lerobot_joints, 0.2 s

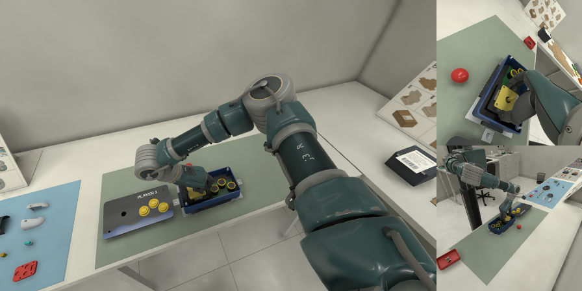R joints 93 16 -119 96 -95 98 -10, 476 -76 46, -3 0 -100, -2 -100 0, 52, tips 14 13 125, 24 80 125, 7 80 126, -10 42 57, -22 41 52. Torso joints 688. Base. Head -20 46. Camera 130 -30 609, 65 -24 -72, -34 -94 0
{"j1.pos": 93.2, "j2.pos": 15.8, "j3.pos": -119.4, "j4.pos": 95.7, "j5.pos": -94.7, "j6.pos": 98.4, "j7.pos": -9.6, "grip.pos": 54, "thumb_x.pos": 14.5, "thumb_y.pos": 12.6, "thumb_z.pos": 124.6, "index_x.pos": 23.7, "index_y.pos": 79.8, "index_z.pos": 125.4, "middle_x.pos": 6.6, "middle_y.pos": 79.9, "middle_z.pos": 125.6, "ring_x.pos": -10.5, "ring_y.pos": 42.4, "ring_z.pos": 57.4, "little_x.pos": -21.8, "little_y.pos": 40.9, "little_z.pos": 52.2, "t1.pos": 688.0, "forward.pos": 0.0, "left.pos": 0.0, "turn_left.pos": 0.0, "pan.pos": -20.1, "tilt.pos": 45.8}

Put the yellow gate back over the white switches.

{"j1.pos": 93.2, "j2.pos": 15.8, "j3.pos": -119.5, "j4.pos": 95.7, "j5.pos": -94.7, "j6.pos": 98.3, "j7.pos": -9.5, "grip.pos": 39, "thumb_x.pos": 15.5, "thumb_y.pos": 17.6, "thumb_z.pos": 124.6, "index_x.pos": 23.7, "index_y.pos": 77.8, "index_z.pos": 125.4, "middle_x.pos": 6.6, "middle_y.pos": 76.9, "middle_z.pos": 125.6, "ring_x.pos": -10.7, "ring_y.pos": 42.7, "ring_z.pos": 57.3, "little_x.pos": -21.2, "little_y.pos": 40.1, "little_z.pos": 52.8, "t1.pos": 688.0, "forward.pos": 0.0, "left.pos": 0.0, "turn_left.pos": 0.0, "pan.pos": -20.2, "tilt.pos": 45.8}
